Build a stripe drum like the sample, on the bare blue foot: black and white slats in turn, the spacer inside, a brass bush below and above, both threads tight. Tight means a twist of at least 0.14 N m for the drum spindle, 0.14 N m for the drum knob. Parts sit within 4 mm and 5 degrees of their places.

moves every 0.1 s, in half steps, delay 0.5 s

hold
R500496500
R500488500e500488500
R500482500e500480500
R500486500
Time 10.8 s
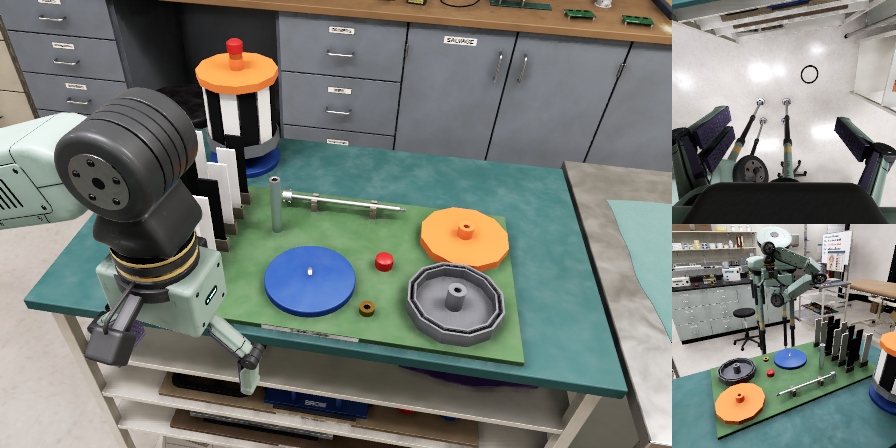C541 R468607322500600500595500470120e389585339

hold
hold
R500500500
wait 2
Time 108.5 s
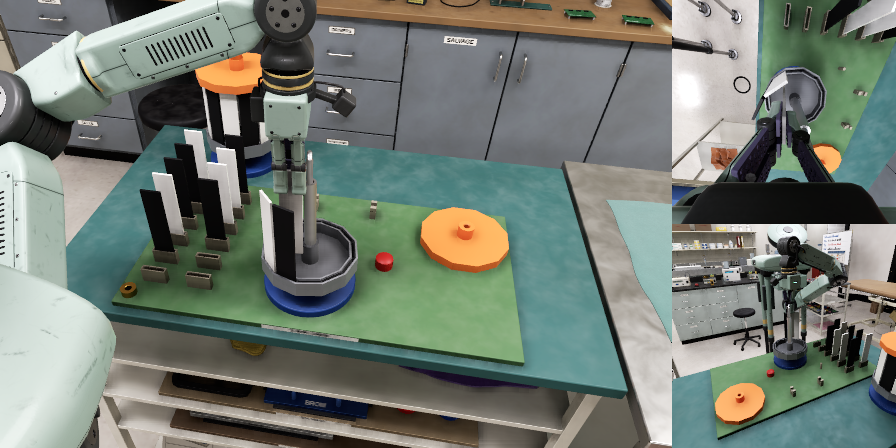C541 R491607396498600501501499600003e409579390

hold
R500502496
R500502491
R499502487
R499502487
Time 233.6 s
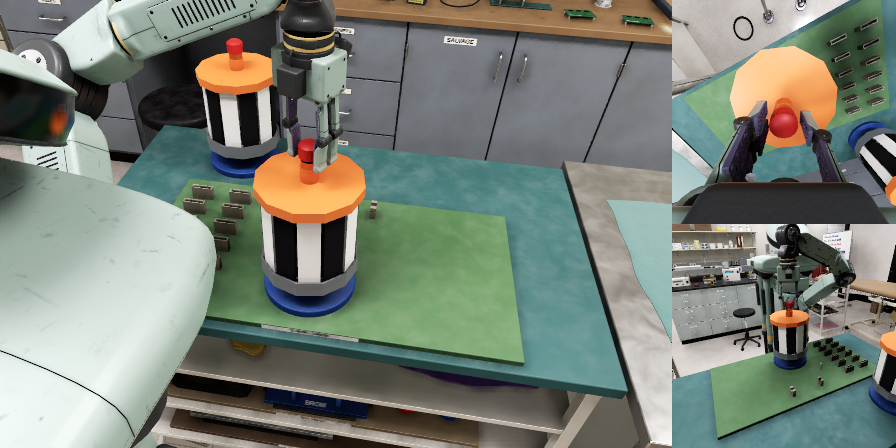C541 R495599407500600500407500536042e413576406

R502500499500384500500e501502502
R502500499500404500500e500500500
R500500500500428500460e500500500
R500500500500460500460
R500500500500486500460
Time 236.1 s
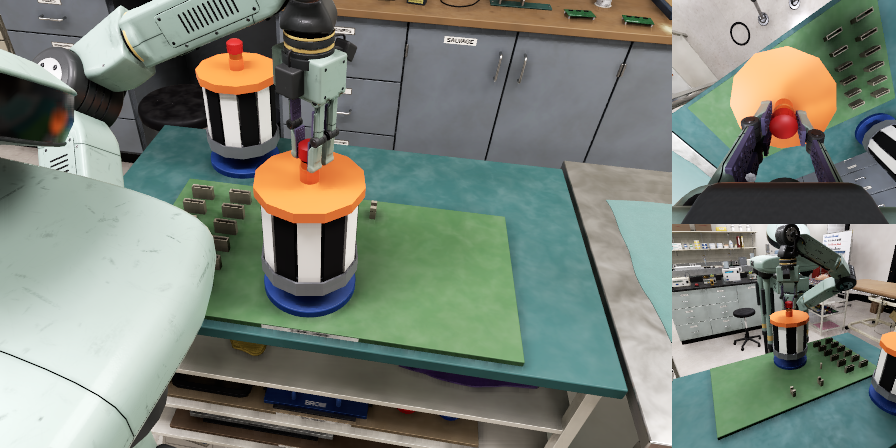C541 R494599407500600500439500579030e415581410

R502500499500620500500e500500500
R502500499500624500500e500500500
R500500500500622500500e500500500
R500500500500624500500e500500500
R500500500500624500500e500500500
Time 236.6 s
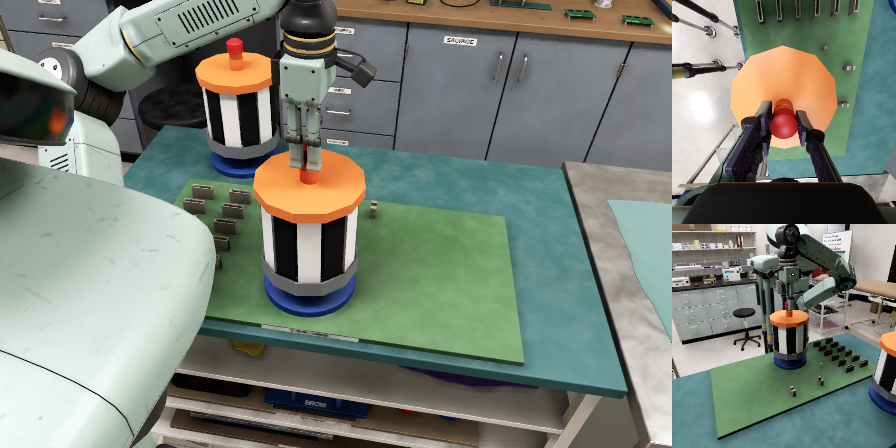C541 R495599407500600500544500590030e415581410

R500500500500620500500e500498500
R500500500500620500500e502498499
R500500500500620500500e502498499
R500500500500622500500e502500499
R500500500500618500500e500500500
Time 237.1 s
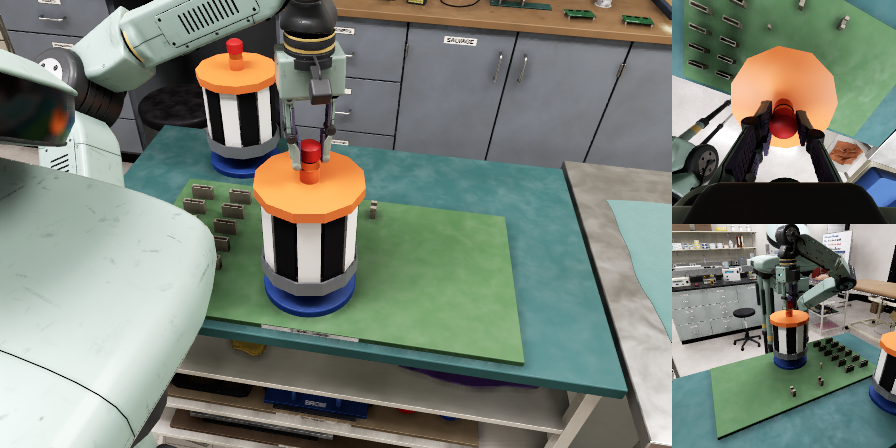C541 R495599407500600500600500499030e415581410

R500500500500600500500e502498499
R500500500500570500500e500498500
R500500500500538500500
R500500500500514500500
hold
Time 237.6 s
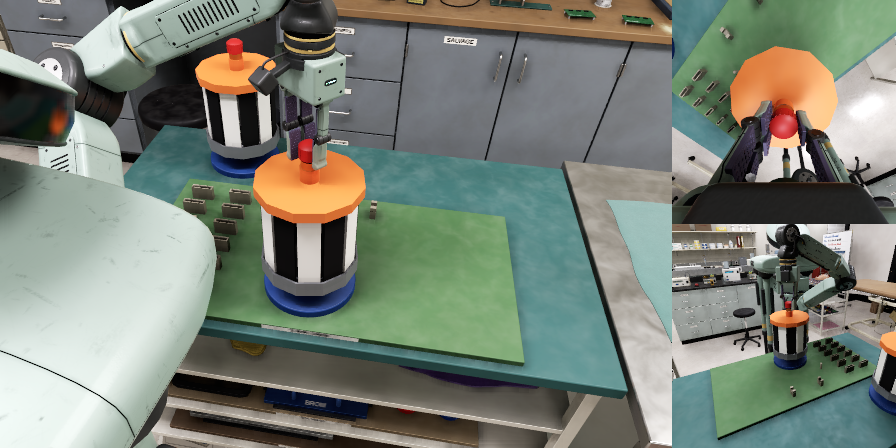C541 R495599407500600500546500411030e415581410

hold
R500500500500500500512
hold
hold
hold
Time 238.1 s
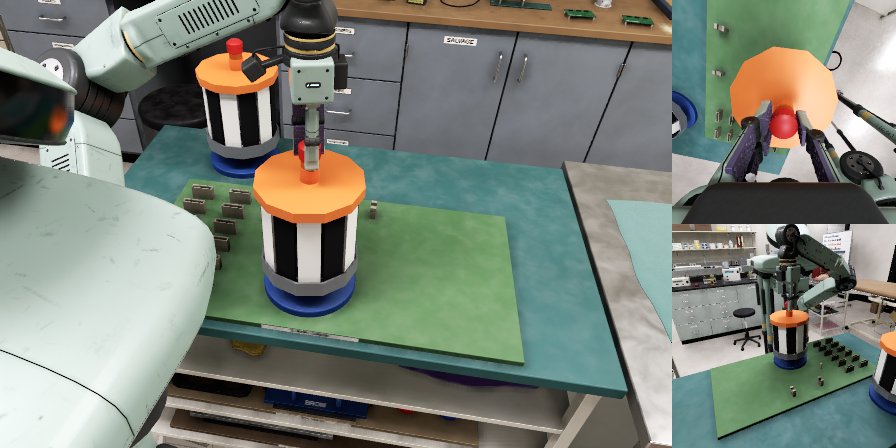C541 R495599407500600500514500401030e416581411

hold
hold
R500500500500482500500
R500500500500448500500e493490490
R498498501500416500500
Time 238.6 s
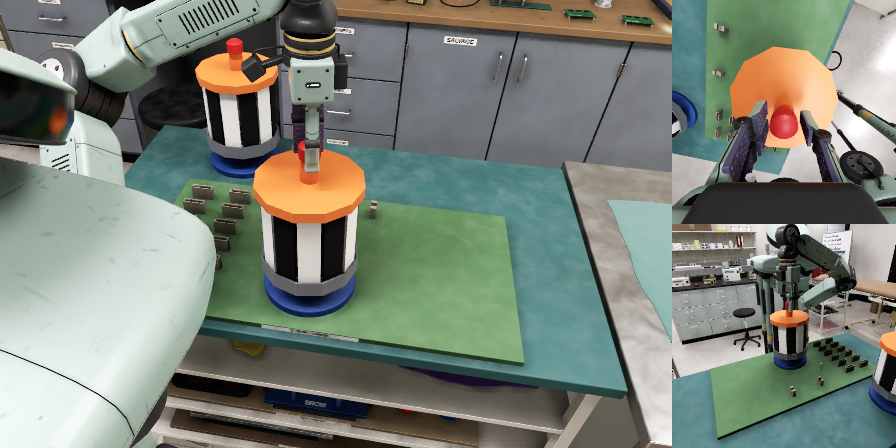C541 R495599407500600500514500401042e416581411

R498500501500394500500e488478479
R500500500500384500500e493482484
R502500499500378500500e496490491
R500500500500376500500e498494496
R500500500500376500500e500500500
R501500502500380500500e500502500
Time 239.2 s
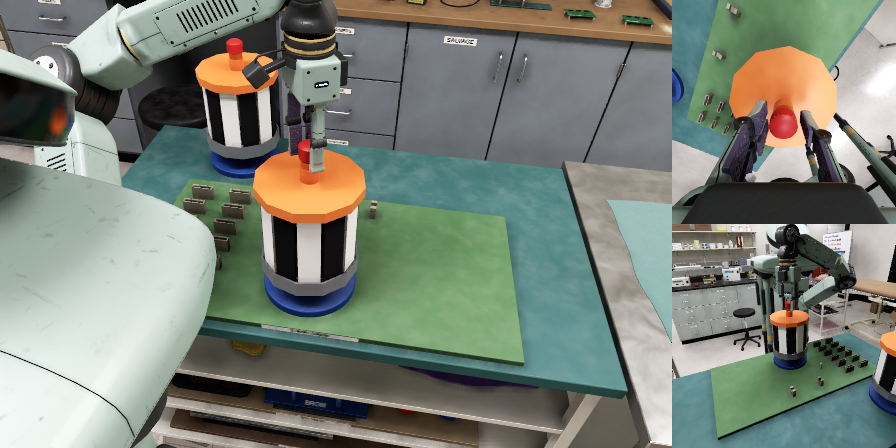C541 R495599407500600500554500416042e413577407

R501500502500378500500e500502500
R500500500500378500500e501502502
R500500500500376500500e499502503
R500500500500378500500e498500501
R500500500500378500500e500500500
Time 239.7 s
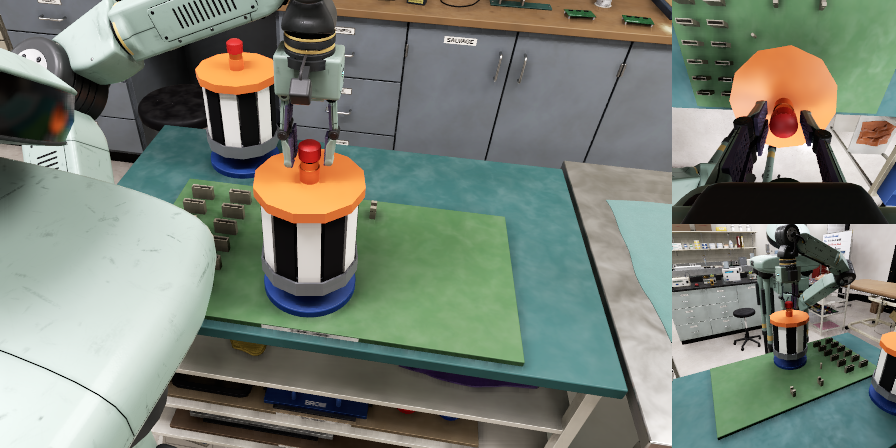C541 R495599407500600500599500511042e413576406

R498500501500378500500e500500500
R498500501500378500500e500500500
R500500500500378500500e500500500
R500500500500376500500e500500500
R500500500500376500500e500500500
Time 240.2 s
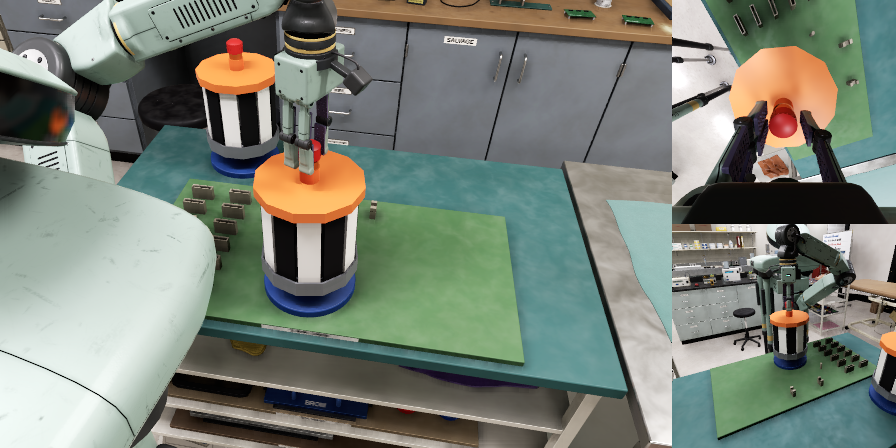C541 R495599407500600500535500594042e413576406

R500500500500378500500e500500500
R499500498500380500500e503500501
R499500498501378502500e503500501
R500500500501376502500e503500501
R500500500500376500500e500500500
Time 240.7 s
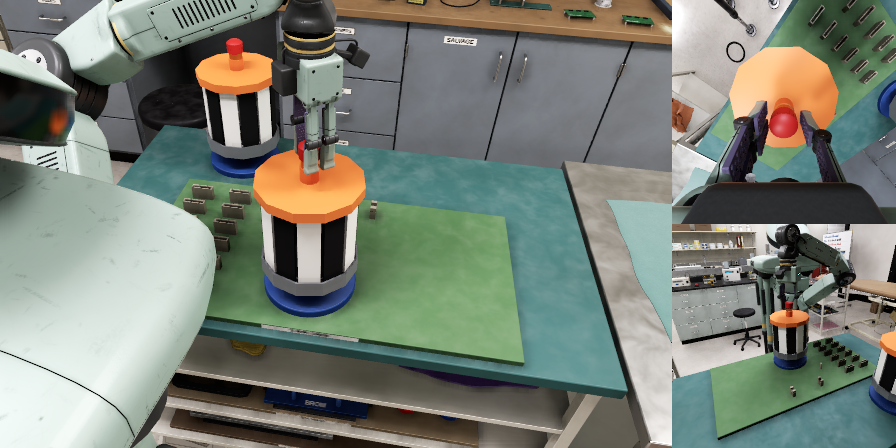C541 R495599407500600500431500572042e413576406

R500500500500378500500e500500500
R500500500500380500500e500502500
R500500500500394500500e501502502
R500500500500416500500e501500502
R500500500500446500460e500500500
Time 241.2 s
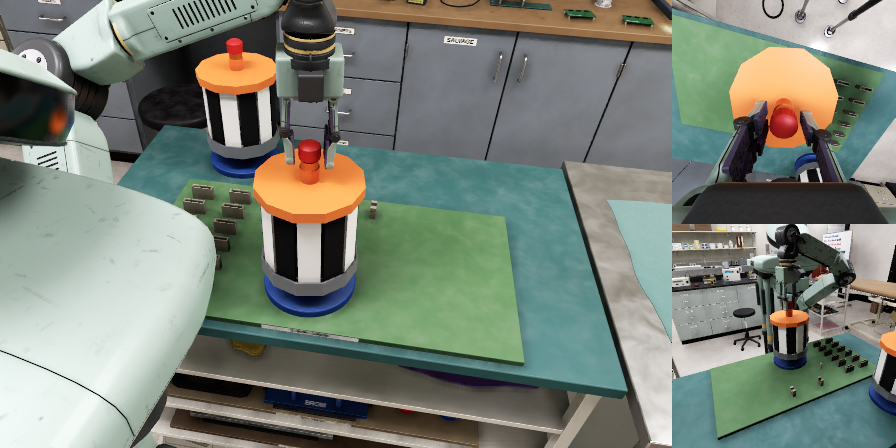C541 R495599407500600500405500470042e413576406

R500500500500474500460
R500500500500494500460
R500500500500500500463
hold
hold
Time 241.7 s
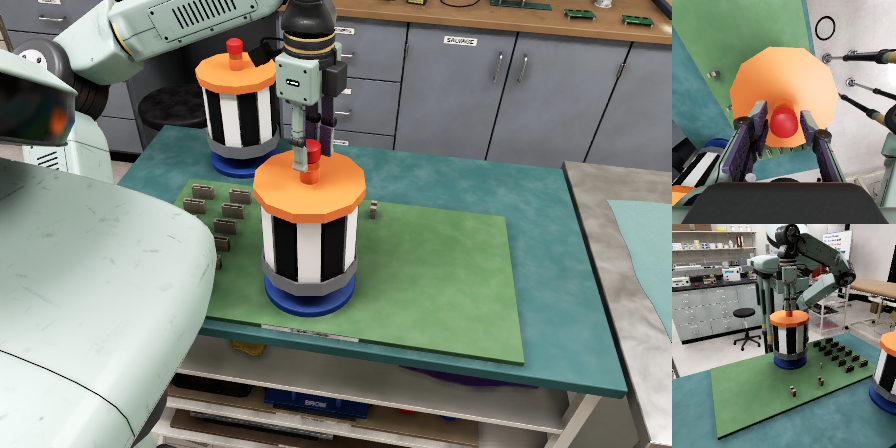C541 R495599407500600500467500406042e413576406

R500500500500518500500
R500500500500552500500
R500500500500584500500e518534531
R500500500500608500500e513522520
R500500500500618500500e505506507
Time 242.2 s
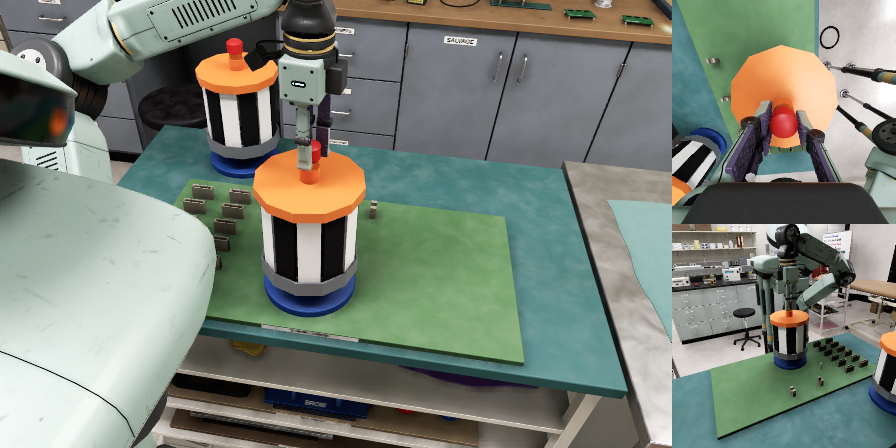C541 R495599407500600500472500404030e413576406

R500500500500620500500e500500500
R500500500500622500500e500500500
R500500500500622500500e500500500
R500500500500624500500e500500500
R500500500500622500500e500500500
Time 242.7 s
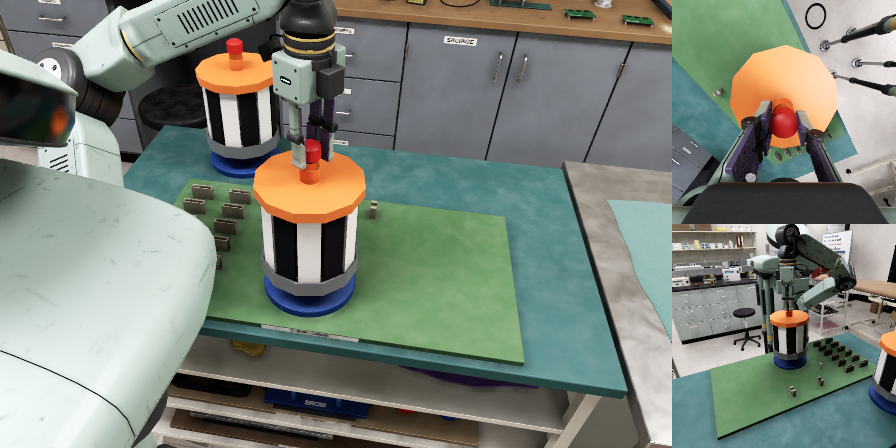C541 R495599407500600500420500441030e415581410

R500500500500620500500e500498500
R500500500500622500500e500498500
R500500500500622500500e500500500
R500500500500622500500e502500499
R500500500500624500500e502500499
